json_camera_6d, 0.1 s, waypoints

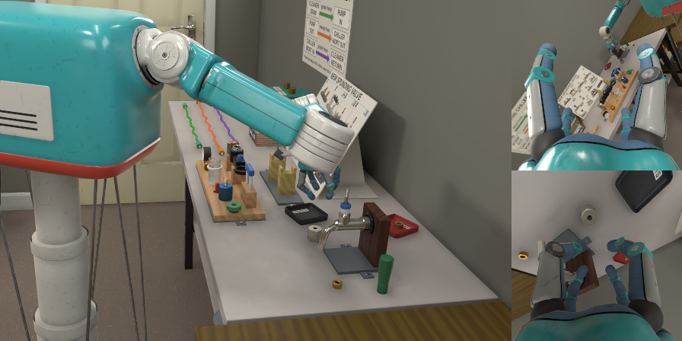R 162 48 1393, 25 85 46, 88 -40 26, 44, tips 0 -29 124, 29 0 123, 0 29 123, -29 0 123. L -485 -360 1604, 89 26 -37, -44 34 -83, 126, tips 0 73 123, 73 0 123, 0 -73 123, -73 0 123. Base. Camera 1561, 5 -93 -36
{"right": {"position": [0.162, 0.048, 1.393], "rotation": [-0.406, -0.339, 0.849, 0.878, -0.401, 0.259], "gripper": 0.044, "thumb": [0.000, -0.029, 0.124], "index": [0.029, 0.000, 0.123], "middle": [0.000, 0.029, 0.123], "ring": [-0.029, 0.000, 0.123]}, "left": {"position": [-0.485, -0.360, 1.604], "rotation": [0.095, -0.904, -0.417, -0.441, 0.337, -0.832], "gripper": 0.126, "thumb": [0.000, 0.073, 0.123], "index": [0.073, 0.000, 0.123], "middle": [0.000, -0.073, 0.123], "ring": [-0.073, 0.000, 0.123]}, "base": [0.000, 0.000, 0.000]}

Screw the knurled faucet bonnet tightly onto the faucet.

{"right": {"position": [0.154, 0.108, 1.432], "rotation": [-0.505, -0.325, 0.799, 0.861, -0.250, 0.443], "gripper": 0.044, "thumb": [0.000, -0.029, 0.124], "index": [0.029, 0.000, 0.123], "middle": [0.000, 0.029, 0.123], "ring": [-0.029, 0.000, 0.123]}, "left": {"position": [-0.484, -0.360, 1.604], "rotation": [0.095, -0.904, -0.418, -0.442, 0.338, -0.831], "gripper": 0.126, "thumb": [0.000, 0.073, 0.123], "index": [0.073, 0.000, 0.123], "middle": [0.000, -0.073, 0.123], "ring": [-0.073, 0.000, 0.123]}, "base": [0.000, 0.000, 0.000]}
